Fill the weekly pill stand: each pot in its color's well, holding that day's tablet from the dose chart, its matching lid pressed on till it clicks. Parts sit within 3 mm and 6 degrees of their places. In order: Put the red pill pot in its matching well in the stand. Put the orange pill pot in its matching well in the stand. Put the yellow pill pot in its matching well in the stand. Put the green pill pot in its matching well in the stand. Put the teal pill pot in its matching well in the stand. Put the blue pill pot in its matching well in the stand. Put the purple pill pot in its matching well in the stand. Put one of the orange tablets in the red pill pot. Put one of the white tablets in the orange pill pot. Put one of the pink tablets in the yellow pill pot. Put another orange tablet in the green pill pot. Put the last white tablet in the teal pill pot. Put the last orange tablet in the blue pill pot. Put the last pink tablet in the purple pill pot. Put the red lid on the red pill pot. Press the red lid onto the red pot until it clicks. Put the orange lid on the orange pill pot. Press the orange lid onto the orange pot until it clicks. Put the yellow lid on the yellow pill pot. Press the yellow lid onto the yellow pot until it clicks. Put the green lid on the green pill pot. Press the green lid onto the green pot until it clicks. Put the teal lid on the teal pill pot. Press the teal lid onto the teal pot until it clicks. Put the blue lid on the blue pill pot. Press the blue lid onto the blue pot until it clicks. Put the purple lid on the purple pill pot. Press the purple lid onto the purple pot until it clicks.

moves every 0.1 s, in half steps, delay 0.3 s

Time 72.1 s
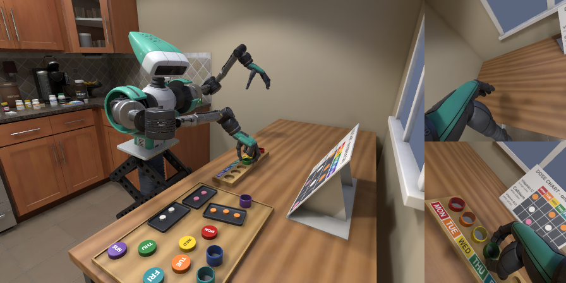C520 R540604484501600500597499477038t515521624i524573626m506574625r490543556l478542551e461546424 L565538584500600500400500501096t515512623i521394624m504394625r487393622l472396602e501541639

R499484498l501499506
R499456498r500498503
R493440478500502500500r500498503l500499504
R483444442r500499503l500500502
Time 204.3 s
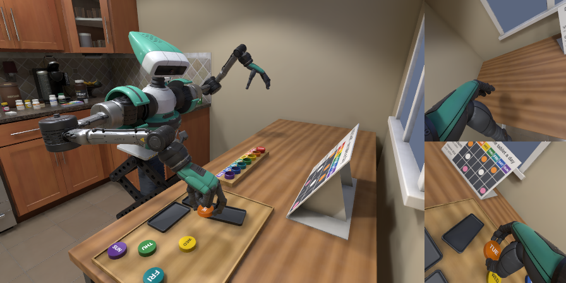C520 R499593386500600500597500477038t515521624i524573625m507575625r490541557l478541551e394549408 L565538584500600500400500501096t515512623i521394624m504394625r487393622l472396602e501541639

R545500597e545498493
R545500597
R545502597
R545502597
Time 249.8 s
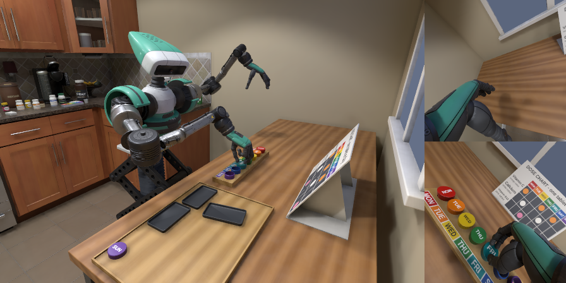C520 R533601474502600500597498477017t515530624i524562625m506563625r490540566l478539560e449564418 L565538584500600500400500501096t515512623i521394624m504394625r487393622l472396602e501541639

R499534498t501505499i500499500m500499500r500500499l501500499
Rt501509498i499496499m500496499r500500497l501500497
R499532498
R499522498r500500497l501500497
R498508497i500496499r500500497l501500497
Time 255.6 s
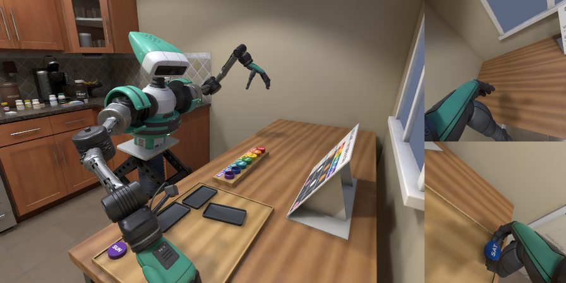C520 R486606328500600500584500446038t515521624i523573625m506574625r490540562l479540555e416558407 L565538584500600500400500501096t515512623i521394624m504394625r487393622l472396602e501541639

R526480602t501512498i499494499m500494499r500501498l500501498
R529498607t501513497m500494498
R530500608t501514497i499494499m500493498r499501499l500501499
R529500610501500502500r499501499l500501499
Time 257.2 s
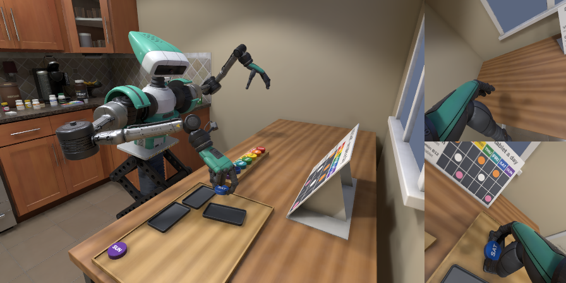C520 R510596414500600499583500445038t516521624i524573625m507574625r490543556l478542551e405554407 L565538584500600500400500501096t515512623i521394624m504394625r487393622l472396602e501541640

R529506610
R528508605
R526506597
R520504577
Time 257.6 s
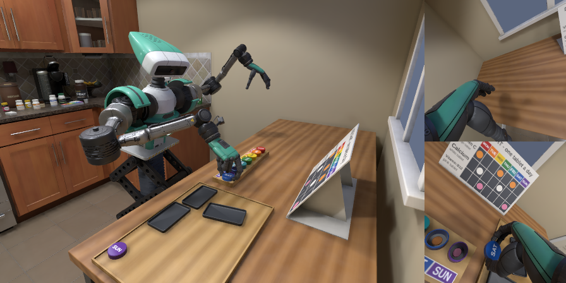C520 R517597437500600499583500445038t516521624i524573625m507574625r490543556l478542551e420558407 L565538584500600500400500501096t515512623i521394624m504394625r487393622l472396602e501541639

R515502554502500499500e545502519
R506502529t501511498m499494499
Rt501509499i499495499m499495499
hold
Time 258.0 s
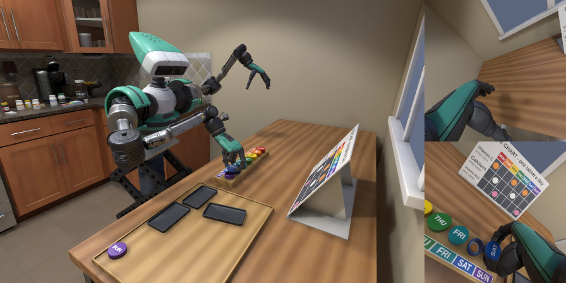C520 R522598456500600499583500445038t516521624i524573625m507574625r490543556l478542551e437562412 L565538584500600500400500501096t515512623i521394624m504394625r487393622l472396602e501541639

hold
Ri500496499m500496499
hold
hold
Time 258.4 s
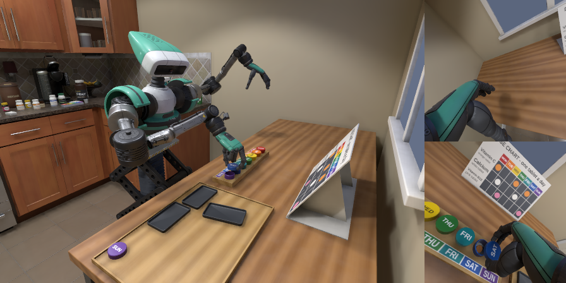C520 R522599459500600500583500445038t516520625i523573625m506574625r490543556l478542551e440562413 L565538584500600500400500501096t515512623i521394624m504394625r487393622l472396602e500541640

R513504518
R526508533
R520510528
R506510510
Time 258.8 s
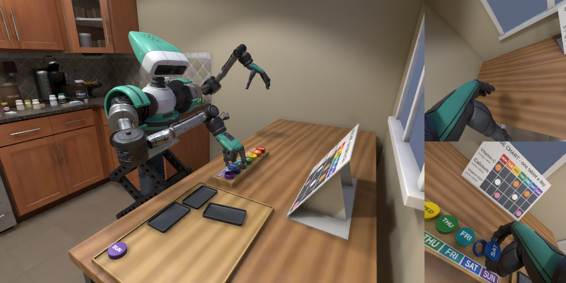C520 R524599460500600500583500445038t516520625i524573625m506574625r490543556l478542551e442562414 L565538584500600500400500501096t515512623i521394624m504394625r487393622l472396602e500541640

R498510501
R497508499
R499506498
R500506500t500507499i500497500m500497499
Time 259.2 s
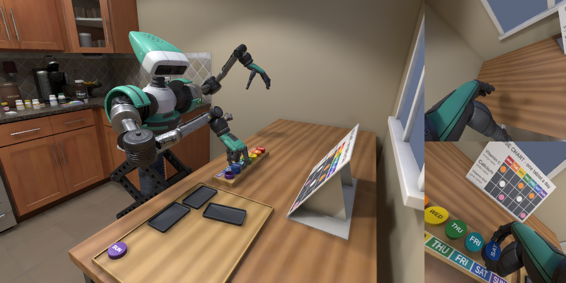C520 R526601463500600500583500445038t516520625i524573625m506574625r490543556l478542551e446564416 L565538584500600500400500501096t515512623i521394624m504394625r487393622l472396602e500541640

Rt500502500i500499500m500499500
Rt500499500i500501500m500501500
Rt500499500i500501500m500501500
Rt500498500i500502500m500502500
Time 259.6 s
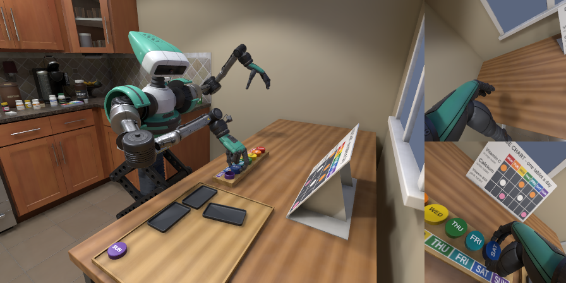C520 R526603463500600500583500445039t516520625i524573625m506574625r490543556l478542551e445564416 L565538584500600500400500501096t515512623i521394624m504394625r487393622l472396602e500541640

Rt500498500i500503500m500503500
Rt500497500i500504500m500503500
R500500500t500497500i500502500r500498504l500498502
Ri500501500r500499503l501497503
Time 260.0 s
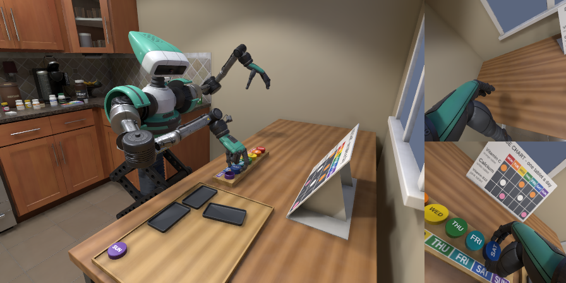C520 R526603463500600500583500445043t516518625i524575625m506576625r490543556l478542551e445564416 L565538584500600500400500501096t515512623i521394624m504394625r487393622l472396602e500541640

Rr500498507l500498505
Rr500500504
Rr500500504l500500503
Rm501500500r500500502
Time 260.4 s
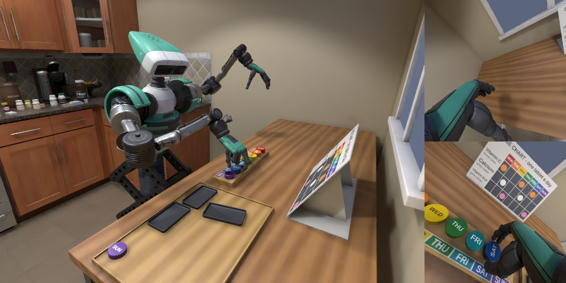C520 R526603463500600500583500445048t515515625i524578625m506579625r490542559l479539553e445564416 L565538584500600500400500501096t515512623i521394624m504394625r487393622l472396602e500541640

Rr500500502l501500502
hold
R500496500r500499502l500500502
R500484500
R500474500t500504500i500497500m500497500l500500501
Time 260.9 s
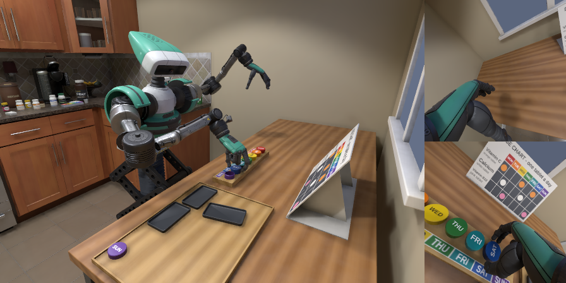C520 R526603463500600500583500445048t515515625i524578625m507579625r490541564l479539558e445564416 L565538584500600500400500501096t515512623i521394624m504394625r487393622l472396602e500541640

R497480499t500509500i500492500m500491500
R496490498t499513500i500488500m500488500
Rt499512499i500489500m500488500
Rt500511497i499495499m499495498r500500499l500500499
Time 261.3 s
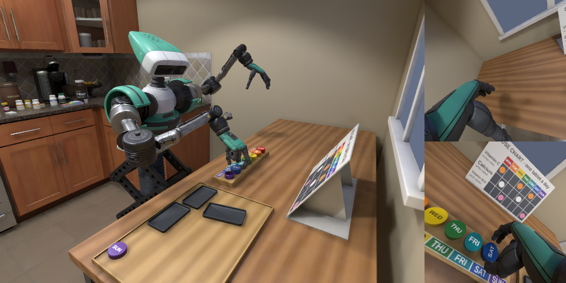C520 R526599463501600500583500445045t516517625i524576625m507577625r490540566l478539559e446563416 L565538584500600500400500501096t515512623i521394624m504394625r487393622l472396602e500541640

R498500501t500501500i500498500m500498500r500500501l501500500
R498502501t501504499i500497499m500497499r499500500
Rt502517495i499490498m500490497r500500498l500500498
R500502500t500499500i500501500m500500501r499500500l500500501
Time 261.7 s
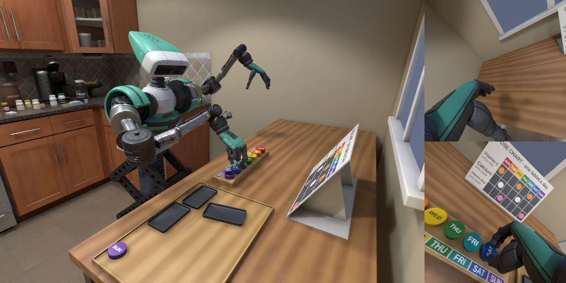C520 R526599463500600500583500445019t515531623i523565625m506565624r490540565l478539559e445563416 L565538584500600500400500501096t515512623i521394624m504394625r487393622l472396602e500541640

R500504500t501509497i499496499m500496499r500500499l500500499
R500508500t499490503i501504501m500505502r500500501l500500501
R500516500
R500522500i501503501r500500501
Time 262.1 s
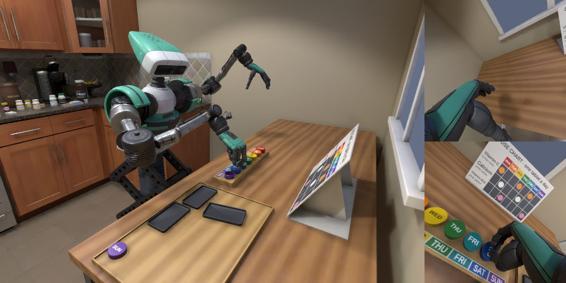C520 R526599463500600500583500445008t516537622i523561624m506560624r490540565l479539559e445563416 L565538584500600500400500501096t515512623i521394624m504394625r487393622l472396602e500541640

R498526501
R499530498t499494502i500503502
R499530498i500504502m500503502
Rt499493502
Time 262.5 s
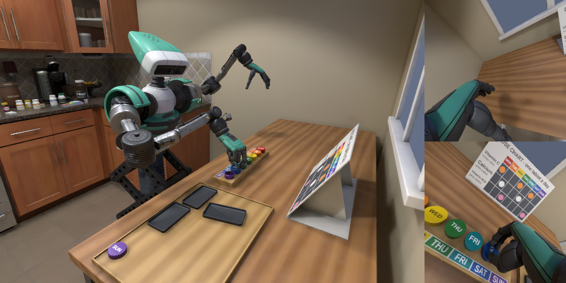C520 R526601463501600500583499445012t515534623i523561624m506561624r490540566l478539559e445564416 L565538584500600500400500501096t515512623i521394624m504394625r487393622l472396602e500540640

R499532498t500492502i501505502m500503502
Rt500491502i501506501m500504502
R497530499t500490503i502507502
R497520499
R499508498t500489503i502507502m501505503e501494497
R499496498t500487503i501508502
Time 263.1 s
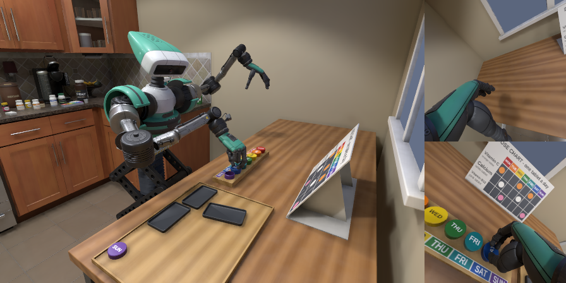C520 R526601463502600500583498445012t515534623i523561625m506562624r490540566l478539559e445564416 L564538585500600500400500501096t515512623i521394624m504394625r487393622l472396602e500541640

R496484498499498503500t499487502i501508501m501505502
R484474482500490500500t500488500i500511500m500511501
R468472461500480500500t500492499i499509499m500511499
R450482439500476500500t500493498i499509499m499511498
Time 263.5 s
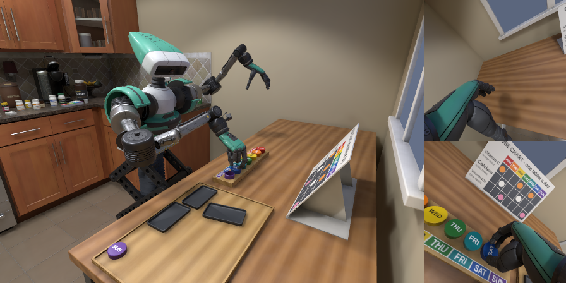C520 R526600463500600500584500445027t515525626i525567627m507565627r490540566l478539559e445563415 L565538584500600500400500501096t515512623i521394624m504394625r487393622l472396602e501541639

R438492421500476500500i499504499
R431498413500474500500t500498499m500503499
R430500412500474500500
R429500413500476500500
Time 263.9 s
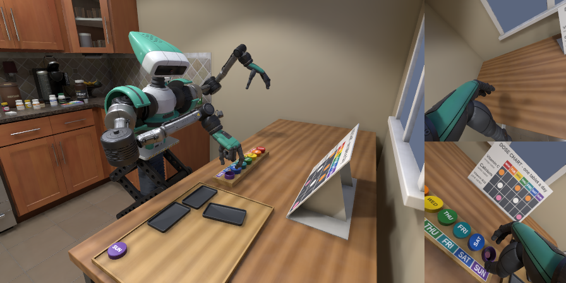C520 R517595453500600500591500458048t515515625i524578626m506578626r490540566l478539559e433560410 L565538584500600500400500501096t515512623i521394624m504394625r487393622l472396602e501541639

R430500414500476500500
R431500413501474502500
R432502410501474502500
R432502410500476500500
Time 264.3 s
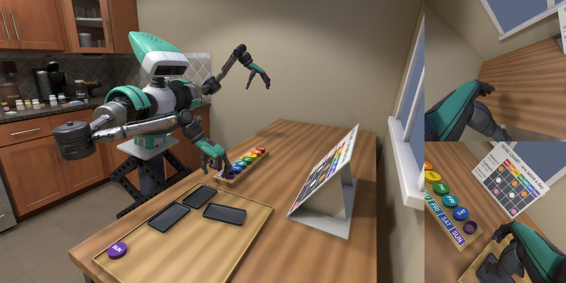C520 R502595434500600500597500475050t515514624i523579625m507580625r490540566l478539559e403554407 L565538584500600500400500501096t515512623i521394624m504394625r487393622l472396602e501541639

R430502412500476500500e430476535
R430504414500474500500
R431504413500474500500
R431508413501474502500
